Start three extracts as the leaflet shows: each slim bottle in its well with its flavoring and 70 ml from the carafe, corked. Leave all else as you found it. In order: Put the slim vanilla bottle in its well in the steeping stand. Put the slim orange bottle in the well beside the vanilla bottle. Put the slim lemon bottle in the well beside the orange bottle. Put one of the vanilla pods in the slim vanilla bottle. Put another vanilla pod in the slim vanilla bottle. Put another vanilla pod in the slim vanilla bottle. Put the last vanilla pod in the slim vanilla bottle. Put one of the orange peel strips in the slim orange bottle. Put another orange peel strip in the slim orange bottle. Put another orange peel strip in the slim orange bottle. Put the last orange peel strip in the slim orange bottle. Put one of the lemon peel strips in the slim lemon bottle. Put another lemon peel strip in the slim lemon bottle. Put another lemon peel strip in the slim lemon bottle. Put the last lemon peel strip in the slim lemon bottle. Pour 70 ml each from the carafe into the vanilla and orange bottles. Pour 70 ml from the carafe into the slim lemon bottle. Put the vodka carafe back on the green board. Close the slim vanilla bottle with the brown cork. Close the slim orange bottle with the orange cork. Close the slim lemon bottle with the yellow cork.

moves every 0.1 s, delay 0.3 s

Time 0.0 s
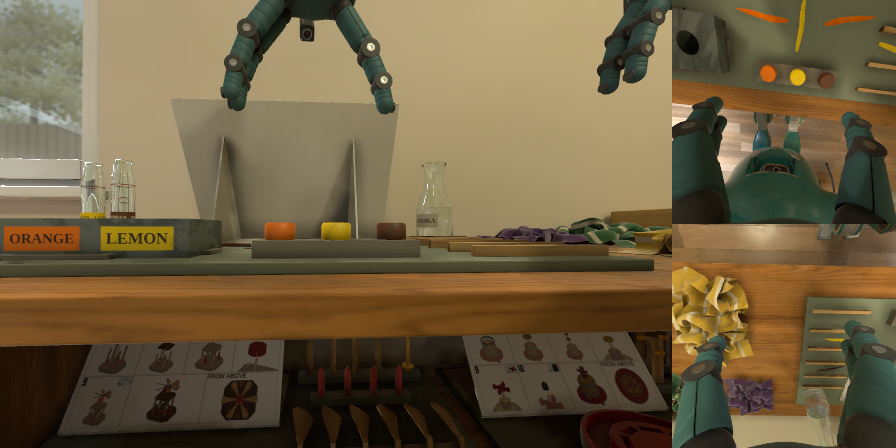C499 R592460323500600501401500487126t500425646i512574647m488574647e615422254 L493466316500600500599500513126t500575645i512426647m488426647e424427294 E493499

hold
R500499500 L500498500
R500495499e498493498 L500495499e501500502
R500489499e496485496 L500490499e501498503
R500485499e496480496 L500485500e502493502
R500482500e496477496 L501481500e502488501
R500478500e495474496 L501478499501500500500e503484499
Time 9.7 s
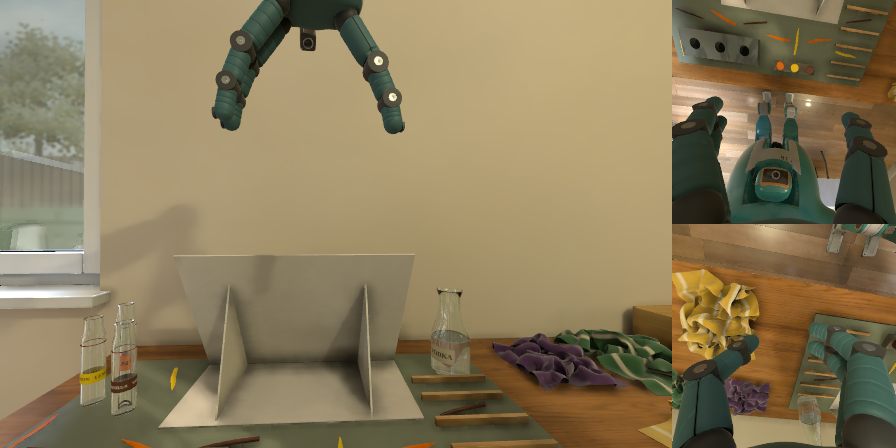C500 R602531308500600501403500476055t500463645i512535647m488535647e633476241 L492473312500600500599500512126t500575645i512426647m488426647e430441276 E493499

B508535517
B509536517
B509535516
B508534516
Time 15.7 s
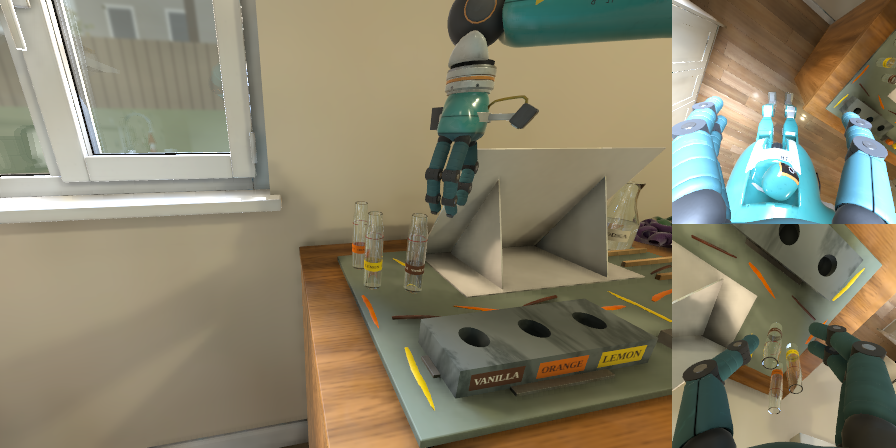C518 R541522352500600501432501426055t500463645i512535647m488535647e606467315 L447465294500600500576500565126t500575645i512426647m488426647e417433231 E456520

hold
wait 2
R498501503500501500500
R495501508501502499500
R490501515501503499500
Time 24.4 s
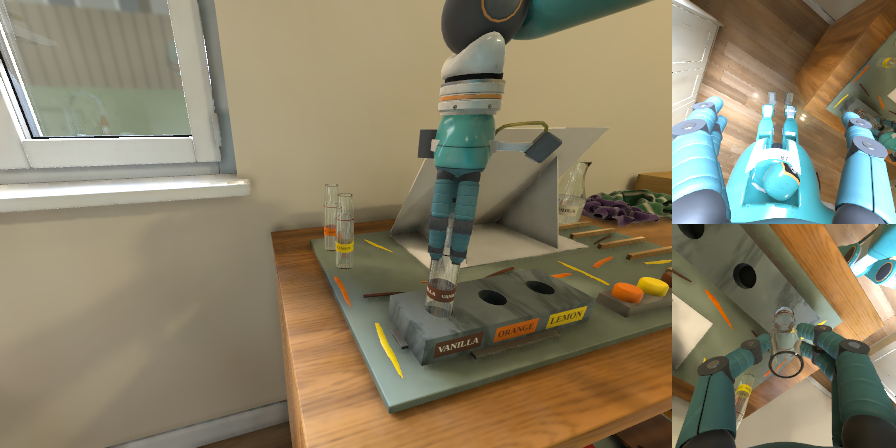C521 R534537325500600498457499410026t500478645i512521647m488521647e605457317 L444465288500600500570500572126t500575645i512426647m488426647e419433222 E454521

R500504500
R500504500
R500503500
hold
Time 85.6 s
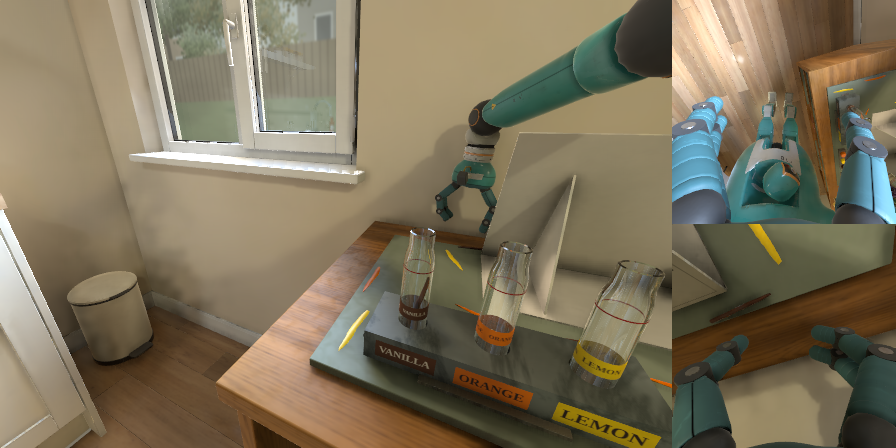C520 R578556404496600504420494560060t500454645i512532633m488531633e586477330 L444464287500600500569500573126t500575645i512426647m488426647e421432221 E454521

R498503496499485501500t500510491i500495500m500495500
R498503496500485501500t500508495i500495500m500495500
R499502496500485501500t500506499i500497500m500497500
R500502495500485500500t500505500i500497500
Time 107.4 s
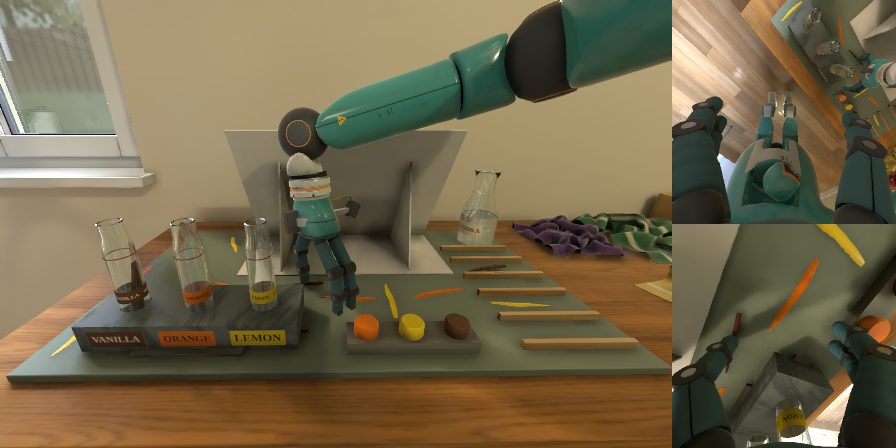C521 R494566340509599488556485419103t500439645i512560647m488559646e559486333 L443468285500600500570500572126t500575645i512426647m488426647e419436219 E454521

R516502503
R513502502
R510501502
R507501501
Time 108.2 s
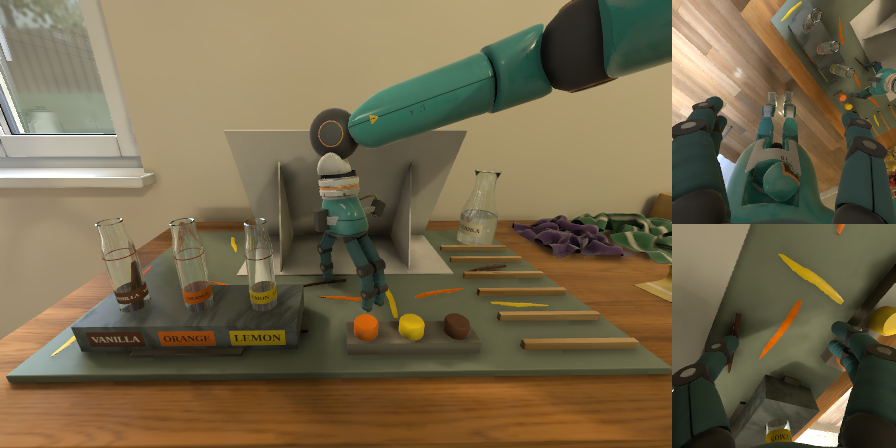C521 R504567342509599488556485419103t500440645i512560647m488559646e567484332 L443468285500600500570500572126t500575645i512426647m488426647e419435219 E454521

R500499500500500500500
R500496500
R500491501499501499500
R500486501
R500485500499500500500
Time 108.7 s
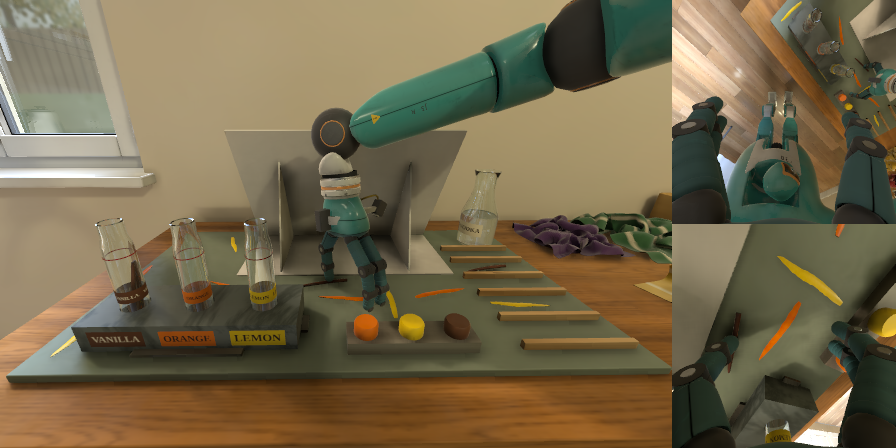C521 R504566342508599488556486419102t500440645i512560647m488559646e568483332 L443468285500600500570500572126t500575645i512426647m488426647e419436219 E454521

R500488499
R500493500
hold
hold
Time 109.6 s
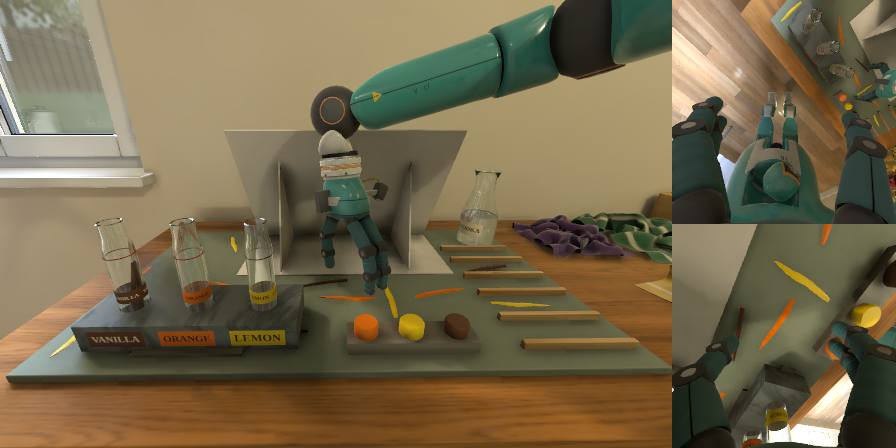C521 R504559342509599487556484419099t500442645i512558647m488557646e568480332 L443468285500600500570500572126t500575645i512426647m488426647e419435219 E454521

R497499502501502500500t500504500i500488491m500487489
R496500503501503501500t500504499i500487485m500487485
R496501503501504501500t500507495i500488488m500489490
R496502503501503501500t500509491i500489493m500490495
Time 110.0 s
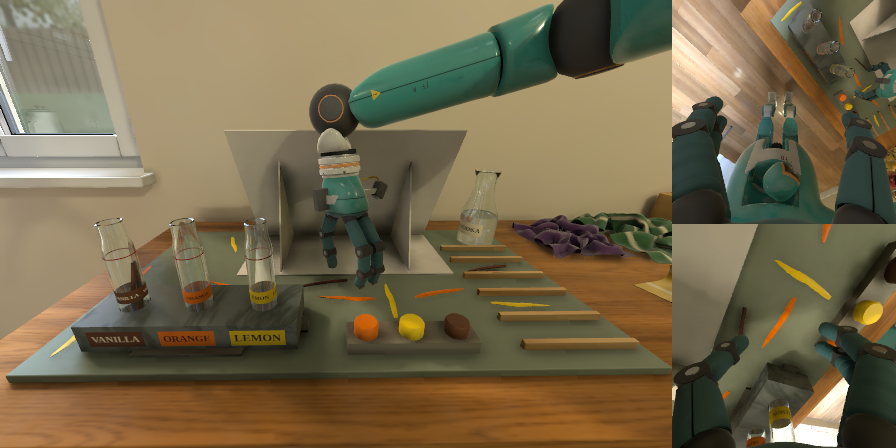C521 R503559342508599488553485417070t500452646i512541643m488538641e568480332 L443468285500600500570500572126t500575645i512426647m488426647e419435219 E454521

R496502503502503501500t500510487i500490498m500491499
R496502503502503500500t500511488i500488499m500489499
R495501503501503500500t500509493i500495500m500494500
R495501504501503501500t500507498i500495500m500495500
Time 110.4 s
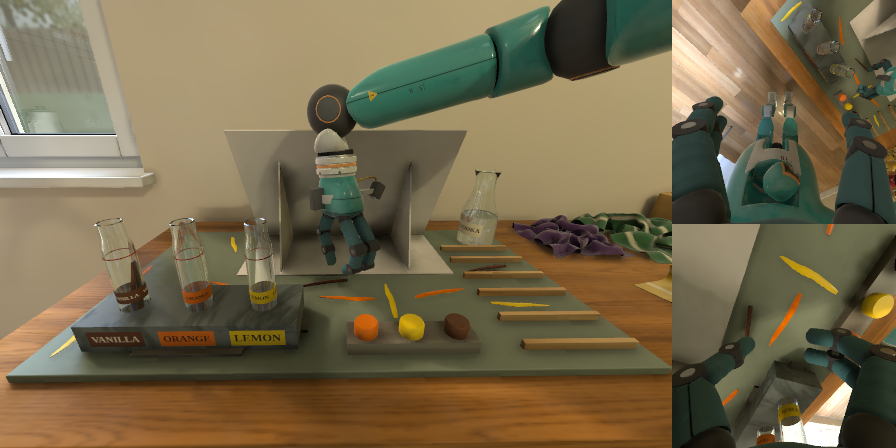C521 R501559344506599490549488414045t500463637i512526631m488525631e567481332 L443468285500600500570500572126t500575645i512426647m488426647e419435219 E454521

R495501504501503501500t500505500i500497500
R496502503502503501500t500505500i500497500
R495501503502503501500t500507500
R495501503501503501500t500506500
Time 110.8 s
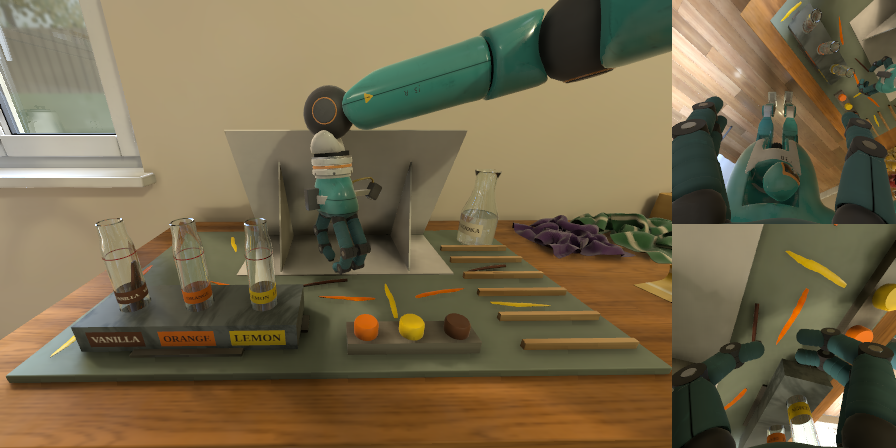C521 R499560345505599491545489412028t500473630i512519631m488518631e566481332 L443468285500600500570500572126t500575645i512426647m488426647e419435219 E454521

R495500503501504501500t500505500
R496500503501504500500t500501499i500498499m500498499
R496500503502503500500t500502498i500497499m500497499
R495501503502503501500t500500499i500499500m500499500
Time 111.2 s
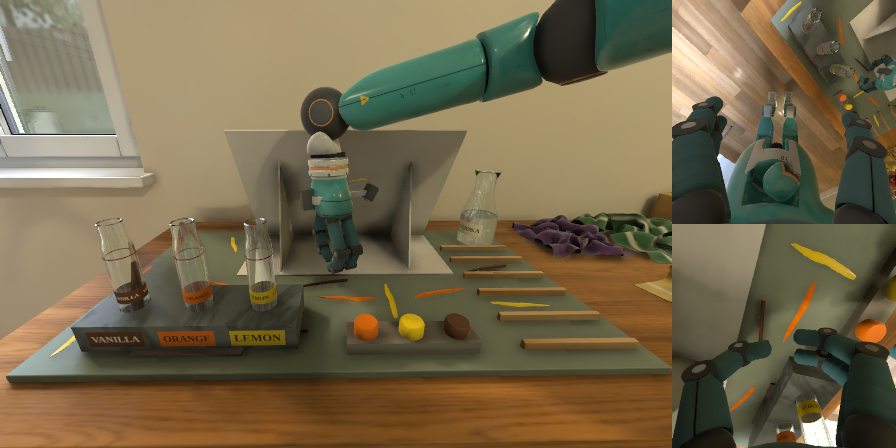C521 R497560347503600493541492409020t500480630i512517631m488517631e565482333 L443468285500600500570500572126t500575645i512426647m488426647e419435219 E454521

R495500503501503501500t500501500i500501500m500501500
R496500503501503501500t500501501
R496500503501503501500
R496500503501503500500
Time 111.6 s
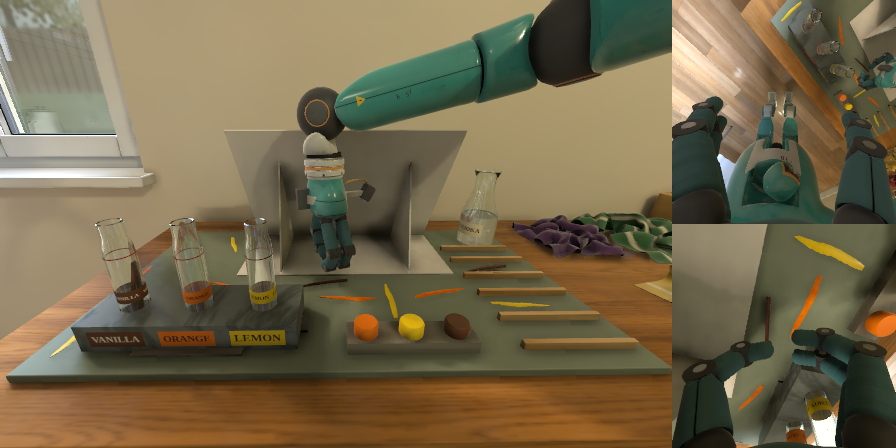C521 R495560348502600495536494407018t500481629i512516630m488516630e563482333 L443468285500600500570500572126t500575645i512426647m488426647e419435219 E454521

R496500503502503500500
R496500502502504500500
R495500502501504501500
R495500503501503501500
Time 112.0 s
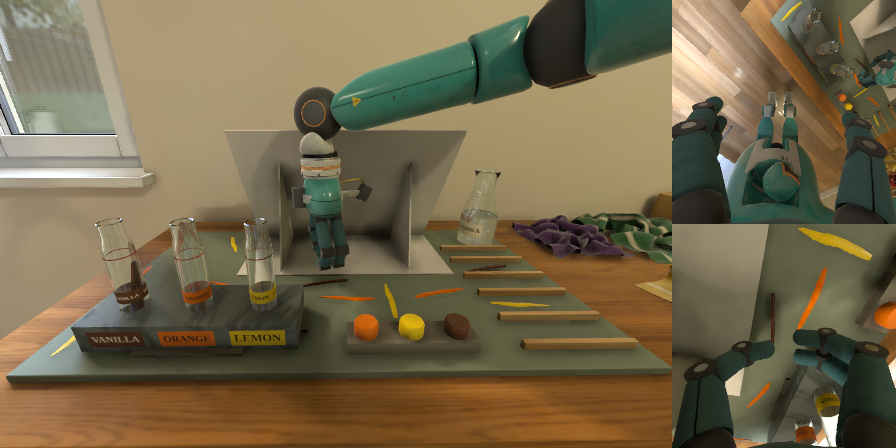C521 R494560350502600497532496405018t500482629i512517630m488517630e562483333 L443468285500600500570500572126t500575645i512426647m488426647e419435219 E454521

R496501503501503500500
R496501503501503500500
R497502502501503500500
R497502502501503501500
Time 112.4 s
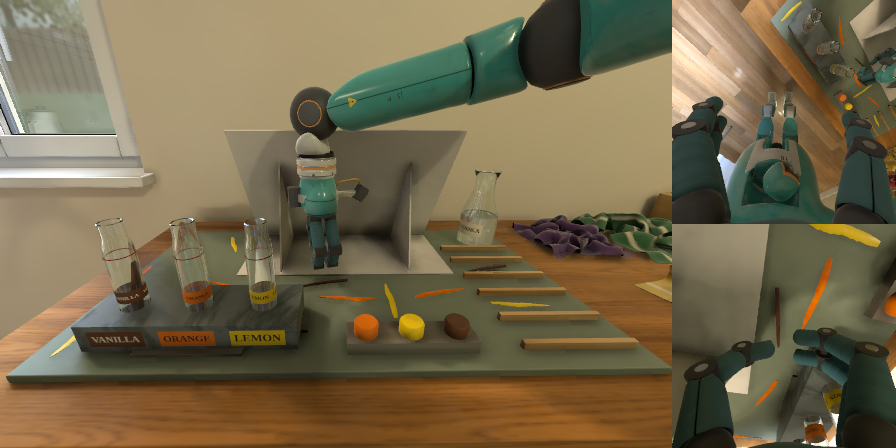C521 R492560351501600498527498404018t500482629i512517630m488517630e561483333 L443468285500600500570500572126t500575645i512426647m488426647e419435219 E454521

R498502501
R499502501501501500500
hold
R499500500
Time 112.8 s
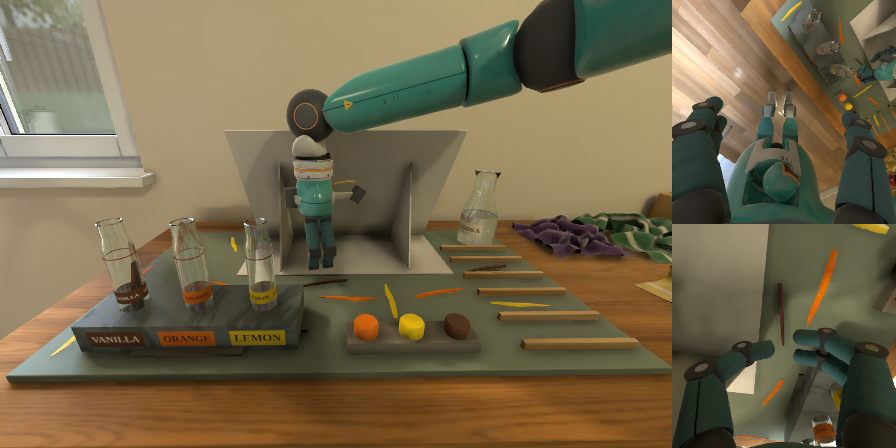C521 R490561352500600499523499403018t500482629i512517630m488517630e560484333 L443468285500600500570500572126t500575645i512426647m488426647e419435219 E454521

hold
hold
R500504500
R500509500
R500516500
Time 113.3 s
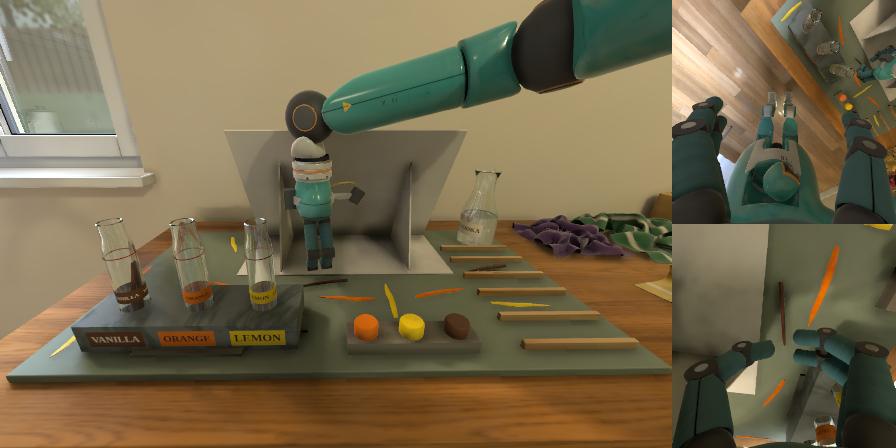C521 R490561352500600500523500403018t500482629i512517630m488517630e559484333 L443468285500600500570500572126t500575645i512426647m488426647e419435219 E454521

R499521500
R500521500
R500518500
R500512500
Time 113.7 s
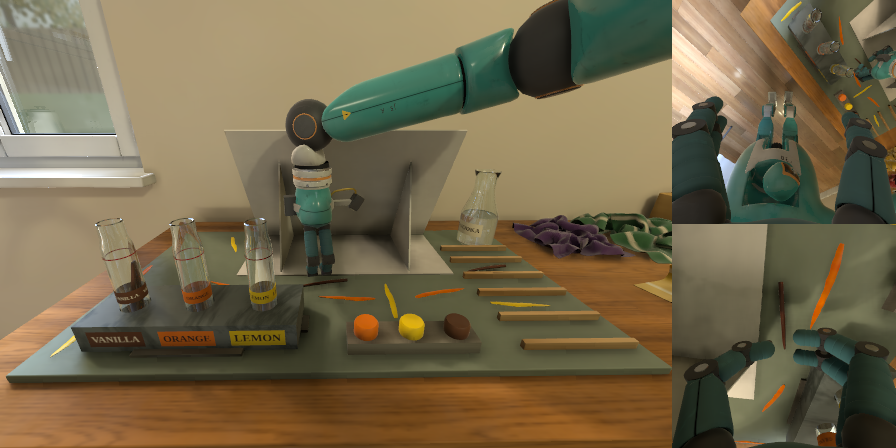C521 R490566352500600500523500403018t500482629i512517630m488517630e558487333 L443468285500600500570500572126t500575645i512426647m488426647e419435219 E454521

R500508500
R500504500499500500500
hold
hold
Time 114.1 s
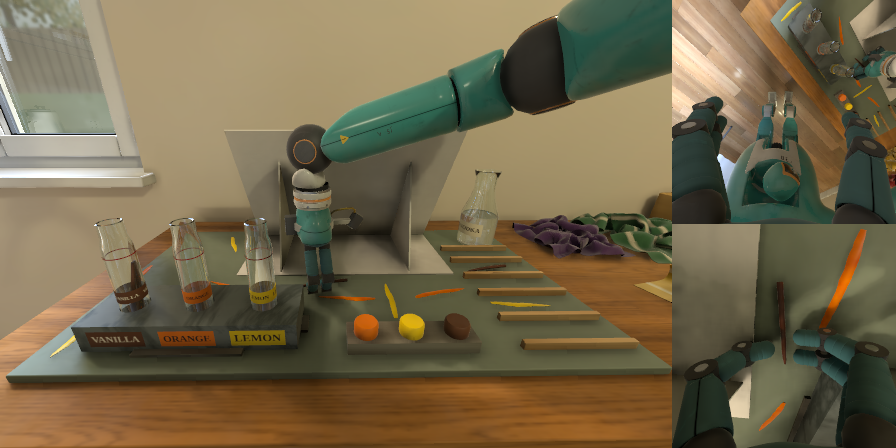C521 R490573352500600500523500403018t500482629i512517630m488517630e557490332 L443468285500600500570500572126t500575645i512426647m488426647e419435219 E454521

R500501500
Rt500504500i500496500m500496500
Rt500505500m500495500
R500501499i500495500
Rt500503500i500495500m500495500
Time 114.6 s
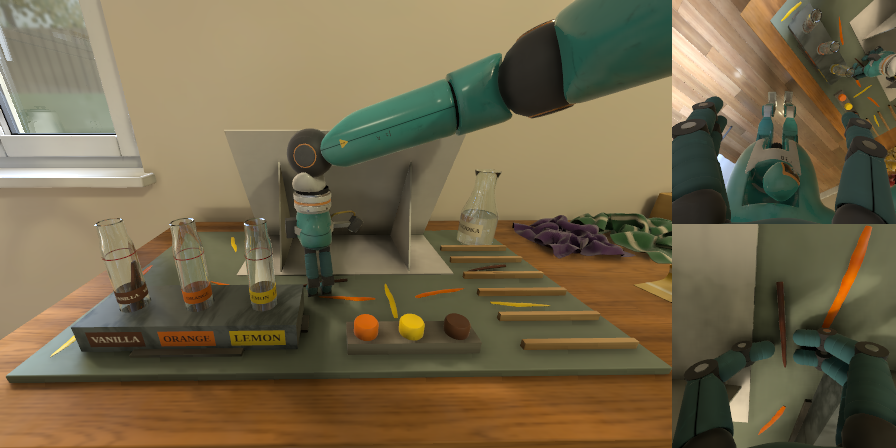C521 R490574352500600499523499403017t500482629i512517630m488517630e557491332 L443468285500600500570500572126t500575645i512426647m488426647e419435219 E454521

Rt500503500i500495500m500495500
Ri500495500
Rt500503500i500495500m500495500
Rt500503501i500496501
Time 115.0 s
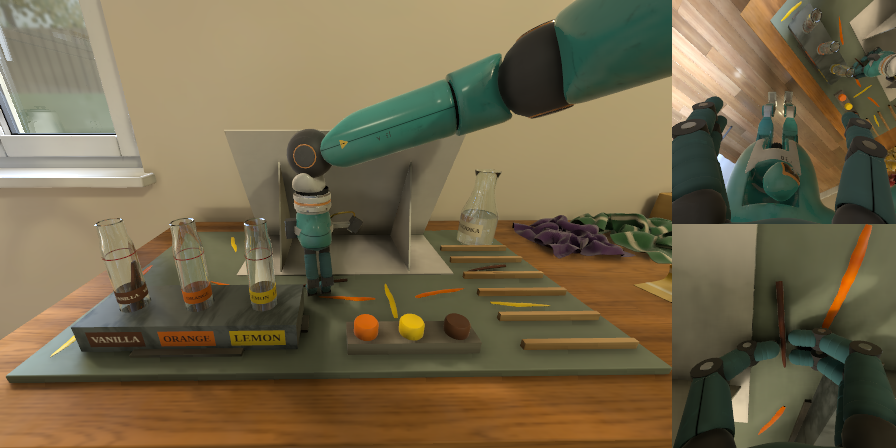C521 R490574352500600499523499403006t500487629i512511630m488511630e557491332 L443468285500600500570500572126t500575645i512426647m488426647e419435219 E454521

Rt500499500i500501500m500501500
Rt500501499i500499499m500499499
Rt500502498i500499498
R500498501t500503499i500497499m500497499
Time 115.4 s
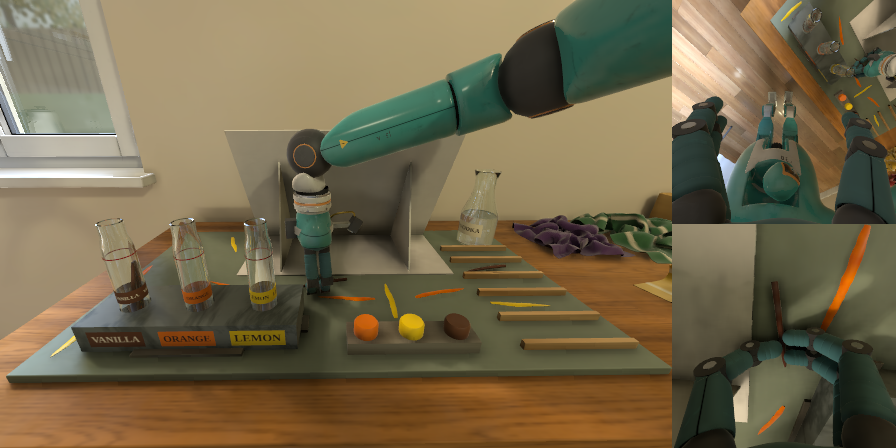C521 R490574352500600499523499403001t500489630i512507631m488507631e557491332 L443468285500600500570500572126t500575645i512426647m488426647e419435219 E454521

R500494501t500503499
R500488500
R500487500t500503498
R500491500i500497498
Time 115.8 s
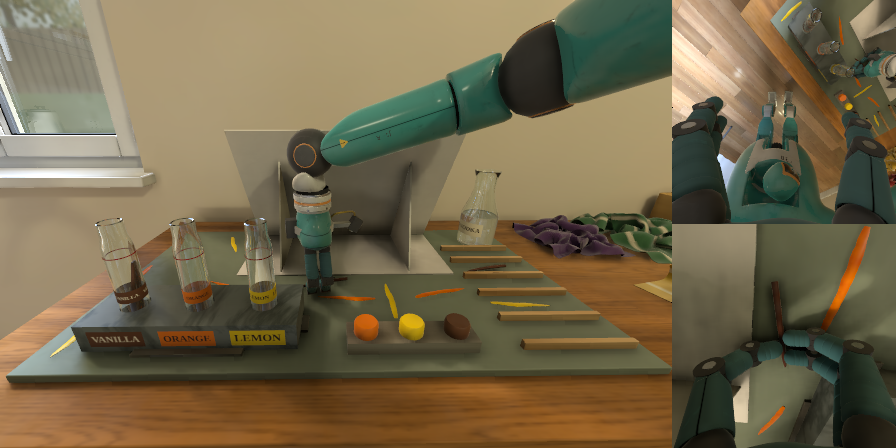C521 R490573352500600499523499403000t500490629i512507630m488507630e557490332 L443468285500600500570500572126t500575645i512426647m488426647e419435219 E454521

hold
hold
hold
R499494500499500502500
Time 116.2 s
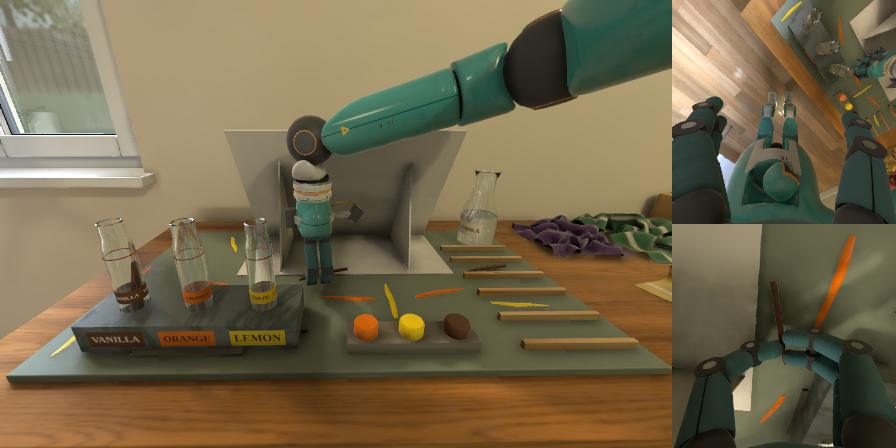C521 R490569352500600499523499403000t500490629i512507630m488507630e558488332 L443468285500600500570500572126t500575645i512426647m488426647e419435219 E454521

R497487500498499504500
R494477498496498507500
R489469496494497509500
R484461495492496512500
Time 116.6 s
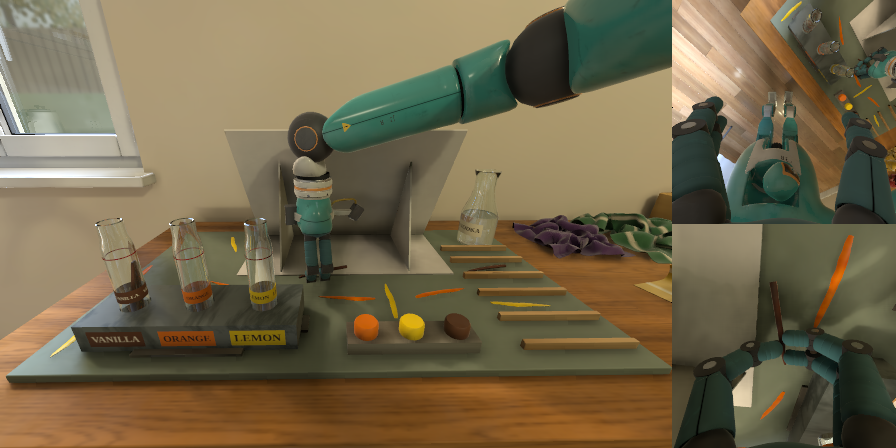C521 R489566352497600498523499403000t500490629i512507630m488507630e559487333 L443468285500600500570500572126t500575645i512426647m488426647e419435219 E454521

R479459492490495515500
R476460490490495516500
R474463490490495515500
R472465489491495515500
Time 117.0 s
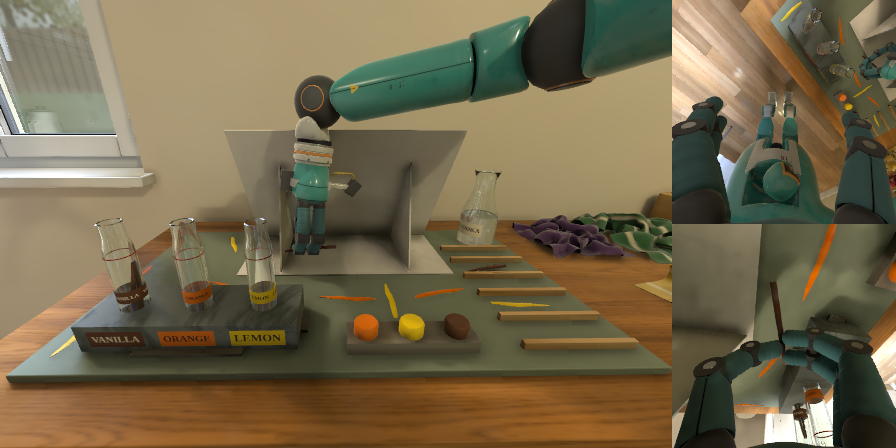C521 R482551349480597486530493405000t500490629i512507630m488507630e563482333 L443468285500600500570500572126t500575645i512426647m488426647e419435219 E454521

R470467487491495516500
R469470486491495517500
R469472486491496516500e491504500
R470474486491496516500
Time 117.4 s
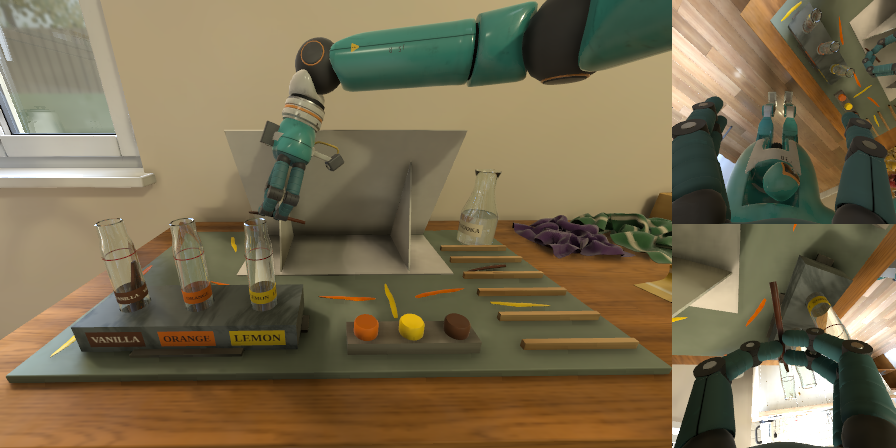C521 R469535344460587472539488409000t500490629i512507630m488507630e562482333 L443468285500600500569500572126t500575645i512426647m488426647e419435219 E454521

R469476486491497517500
R469482485492497517500
R469484485493497518500
R469487485493498518500
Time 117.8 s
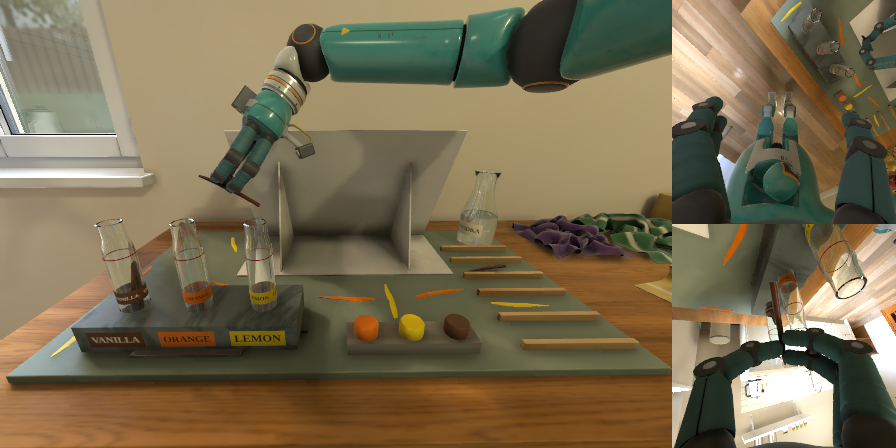C521 R455523337443570458547487413000t500490629i512507630m488507630e557485333 L443468285500600500570500572126t500575645i512426647m488426647e419436219 E454521

R469491485493498518500
R468494485493498518500
R468498486493499518500
R471501487494500516500
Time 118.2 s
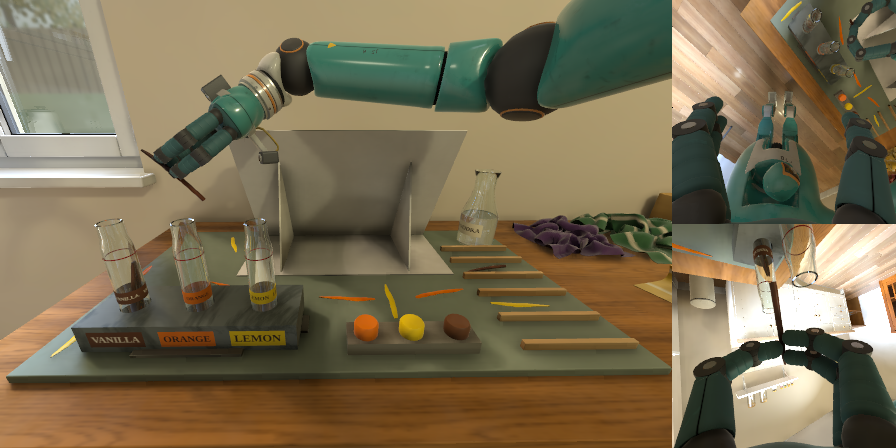C521 R439516330427546449554493416000t500490629i512507630m488507630e551494331 L443468285500600500570500572126t500575645i512426647m488426647e419436219 E454521

R475502489496500514500
R482502492497500510500
R489502495498500506500
R495501498499500503500
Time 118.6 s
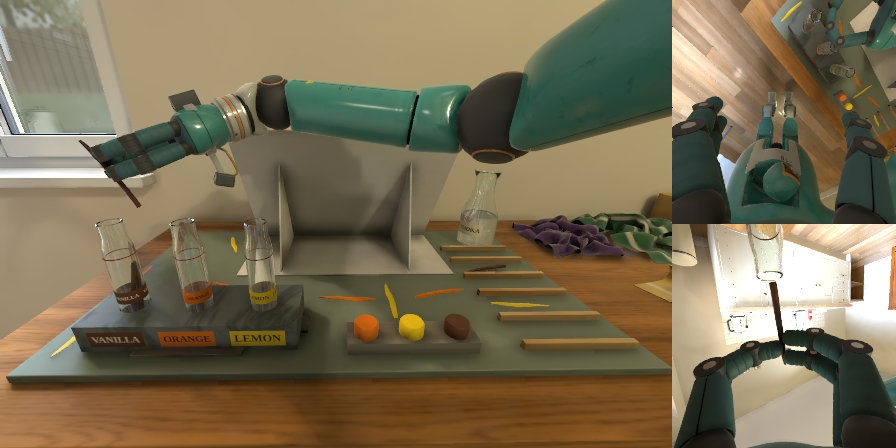C521 R428516325420526446556498417000t500490629i512507630m488507630e543506327 L443468285500600500570500572126t500575645i512426647m488426647e419435219 E454521

hold
R500500500
hold
R499501499
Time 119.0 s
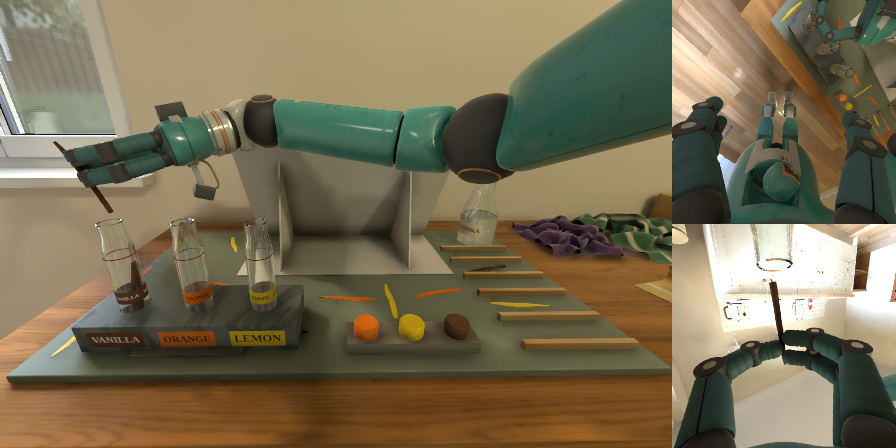C521 R425516324419521445556500417000t500490629i512507630m488507630e540508325 L443468285500600500570500572126t500575645i512426647m488426647e419435219 E454521

R499502499
R499505498
R499510498
R499514498
R500517499
R501517501
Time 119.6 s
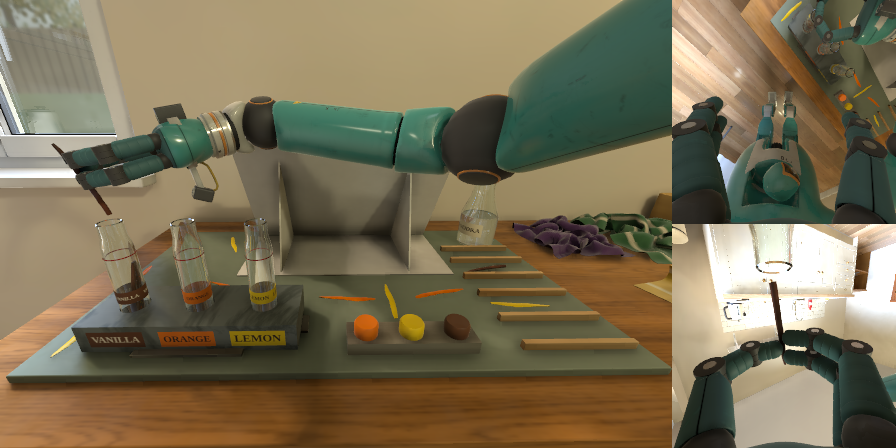C521 R425519323419521445556500417000t500490629i512507630m488507630e540510325 L443468285500600500570500572126t500575645i512426647m488426647e419436219 E454521

R501514501
R501509501t500503499i500498500
Rt500501500i500499500m500499500
Rt500499500i500501500m500501500
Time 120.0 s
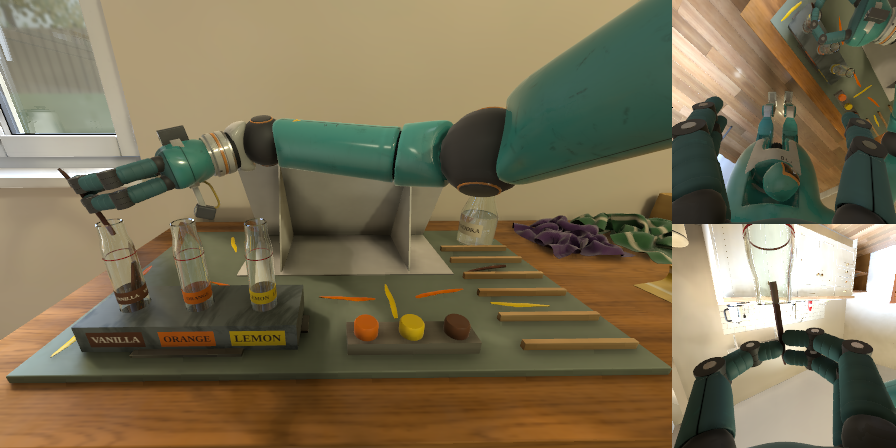C521 R425525323419521445556500417000t500490629i512507630m488507630e539513323 L443468285500600500570500572126t500575645i512426647m488426647e419436219 E454521

Rt500498500i500502499m500502500
Rt500496500i500504500m500504500
Rt500492500i500509500m500509500
Rt500494500
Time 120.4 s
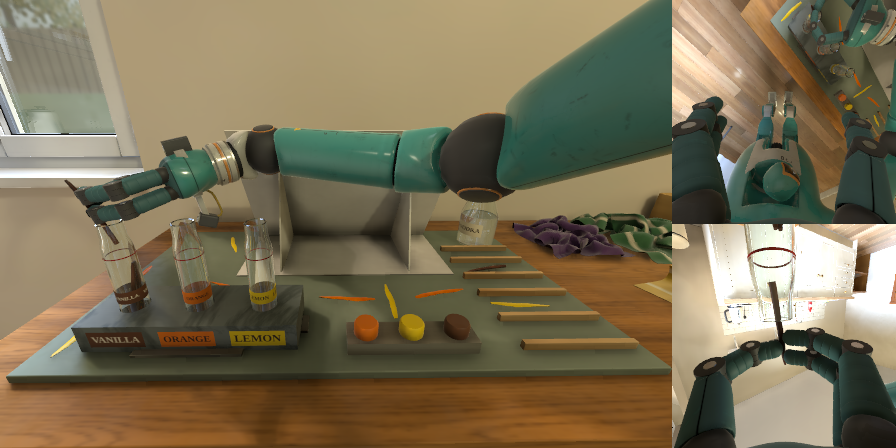C521 R425527323419521445556500417001t500489629i512507631m488507630e539513323 L443468285500600500570500572126t500575645i512426647m488426647e419435219 E454521

Rm500506500
hold
hold
hold
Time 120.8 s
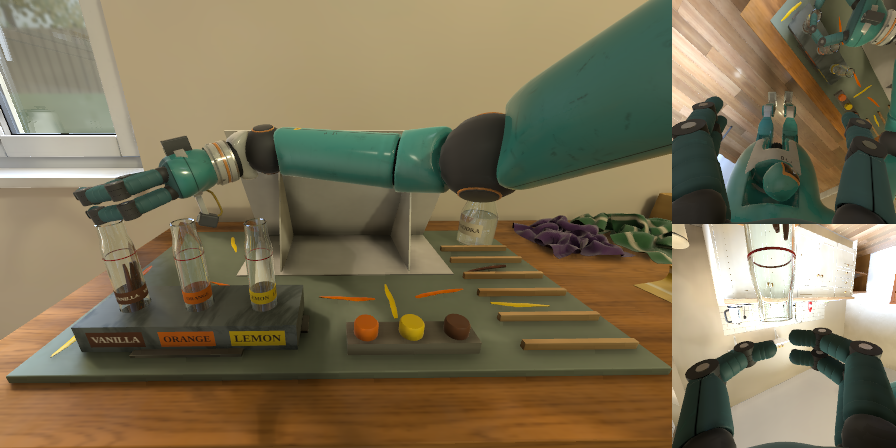C521 R425527323419521445556500417015t500483629i512515630m488515630e539513323 L443468285500600500570500572126t500575645i512426647m488426647e419436219 E454521

hold
R503499500500500498500t500496500i500504500m500504500
R508497499501500496500t500488501i500513500m500512500
R517493497502500492500t500483505i500520508m500520508
R525492495503501488500t500481512i500524516m500524516
R535491493504502486500t500477514i500526514m500526514
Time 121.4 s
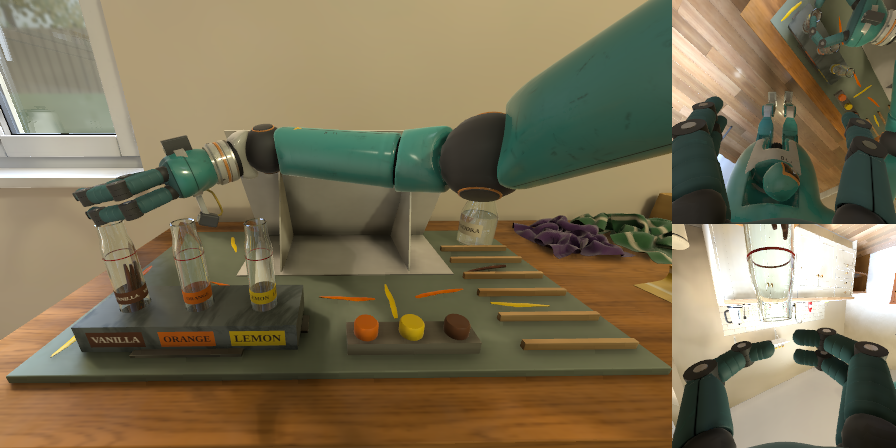C521 R426526323420523445556499417022t500480629i512518630m488519630e541512324 L443468285500600500570500572126t500575645i512426647m488426647e419436219 E454521

R542492490504502484500t500476510i500523507m500523507
R547494488504502483500t500482505
R548496488504502484500t500490501
R548498489504502484500t500496500i500503500m500503500
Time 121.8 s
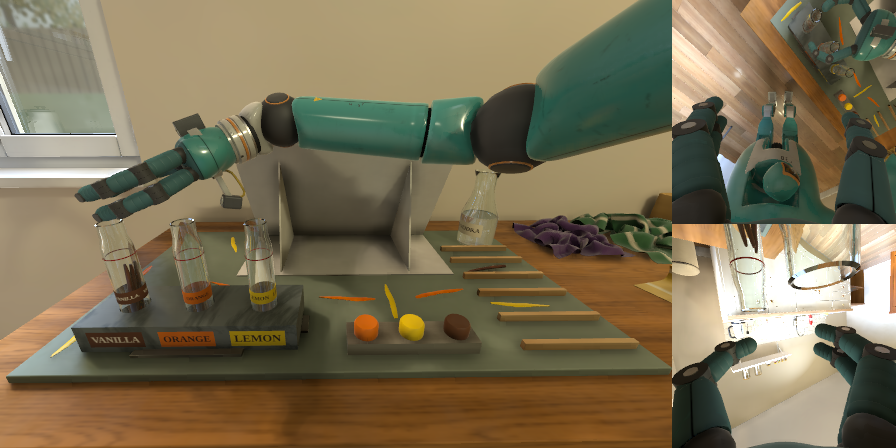C521 R439523320424539448553493416078t500454643i512549646m488549646e557500330 L443468285500600500570500572126t500575645i512426647m488426647e419436219 E454521

R548499490504502485500
R548501492504503485500
R549504493504503485500
R550504495504503486500
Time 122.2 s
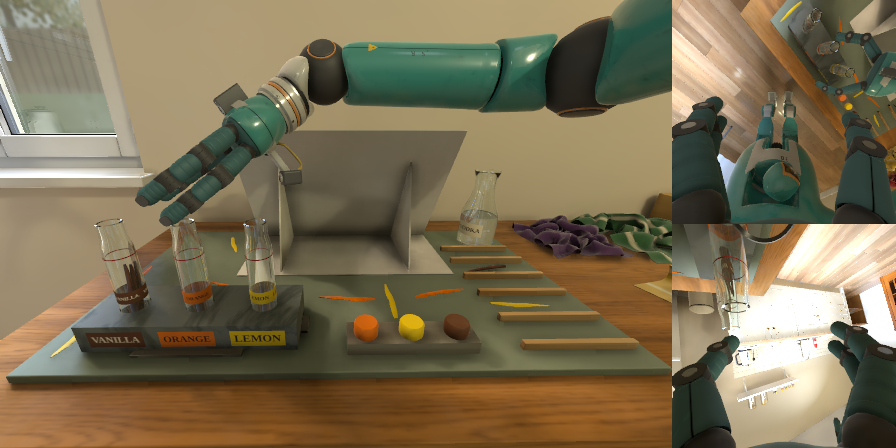C521 R462522315435561455546485413102t500440646i512559646m488559646e574485330 L443468285500600500570500572126t500575645i512426647m488426647e419436219 E454521

R550505497504503487500
R548507500504503487500
R548509502504504487500
R548511504504504488500
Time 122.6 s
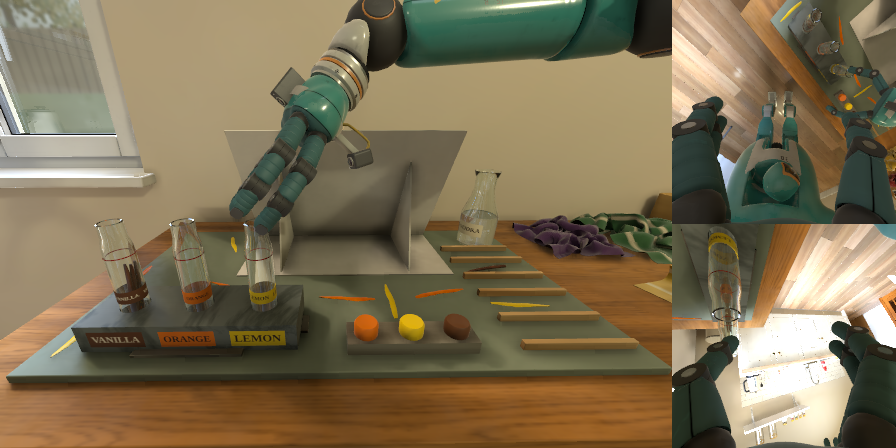C521 R482524313445575462539482410103t500440646i512560646m488560646e589471325 L443468285500600500570500572126t500575645i512426647m488426647e419436219 E454521

R547512506504503489500
R547513509504503489500
R546514511504503489500
R544514514504503489500
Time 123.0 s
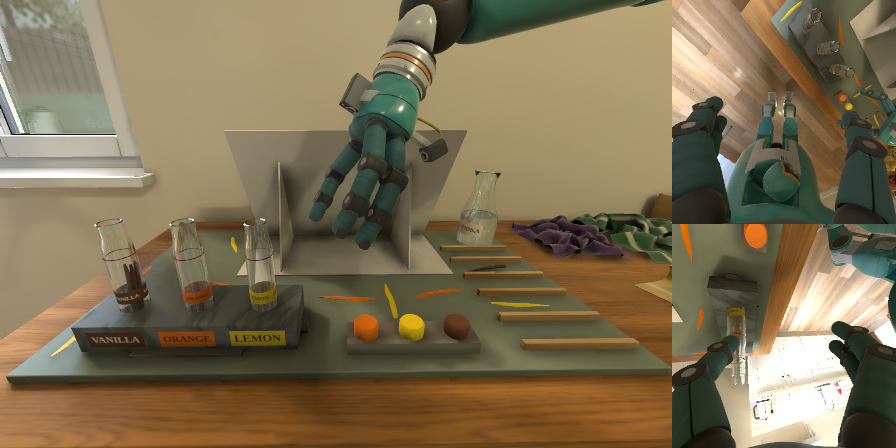C521 R503528314458585470530482406103t500440646i512560646m488560646e600458317 L443468285500600500570500572126t500575645i512426647m488426647e419436219 E454521

R543515517504503490500
R543516519504504491500
R541517520504503491500
R541517522504503491500
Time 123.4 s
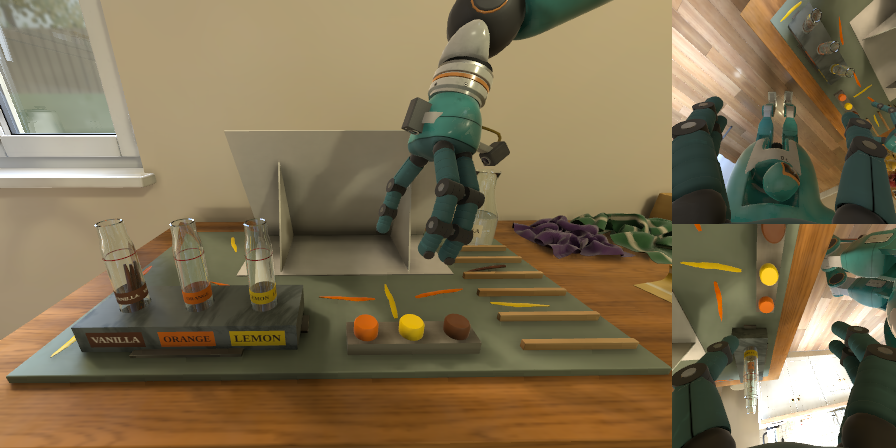C521 R523534319471593477522483404103t500440646i512560646m488560646e604447309 L443468285500600500569500572126t500575645i512426647m488426647e419436219 E454521

R540517524504503491500
R539518525504503492500
R537518526503502492500
R537519528504502492500
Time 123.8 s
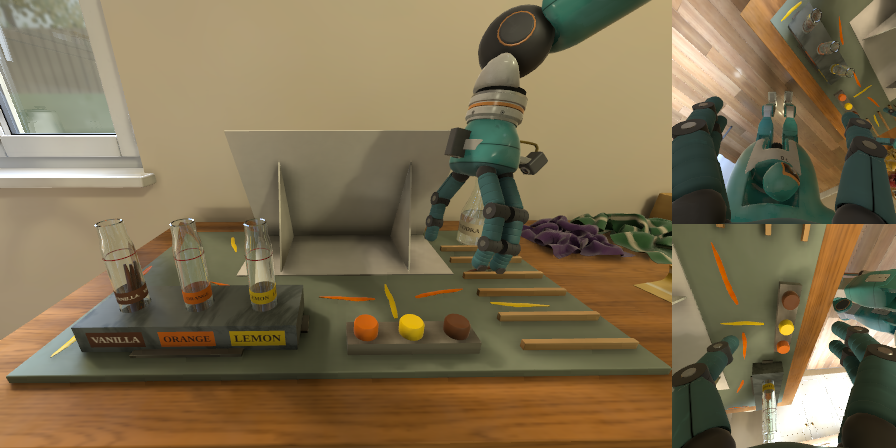C521 R542542329482597484515486402103t500440646i512560646m488560646e605443306 L443468285500600500570500572126t500575645i512426647m488426647e419436219 E454521

R536519527504502493500
R532518525503502494500
R526516522503501494500
R518512515502501496500
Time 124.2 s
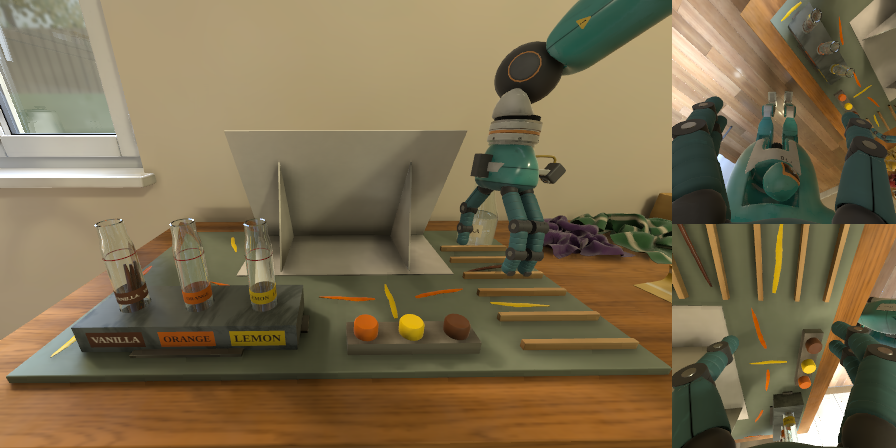C521 R559550340493599489511490401103t500440646i512560646m488560646e605445307 L443468285500600500570500572126t500575645i512426647m488426647e419436219 E454521

R510507509502501498500
R505504504
R501501501500500499500
R500500500
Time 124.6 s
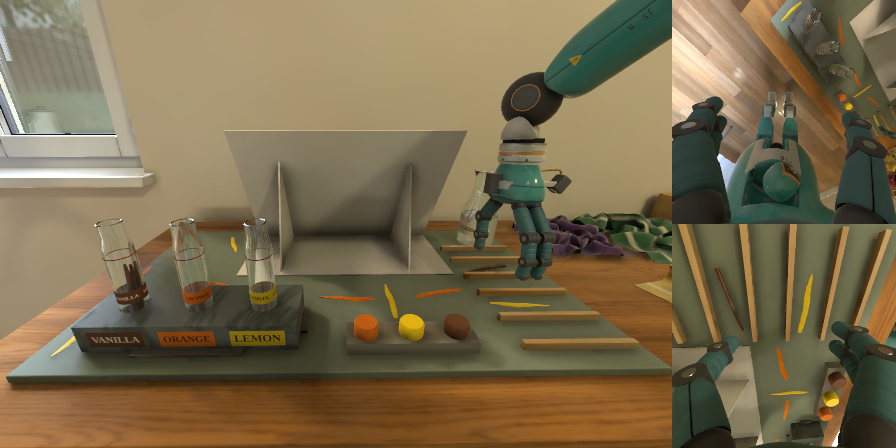C521 R570556349499600492508492401103t500440646i512560646m488560646e605449309 L443468285500600500570500572126t500575645i512426647m488426647e419435219 E454521

hold
hold
R500503500
R500507501
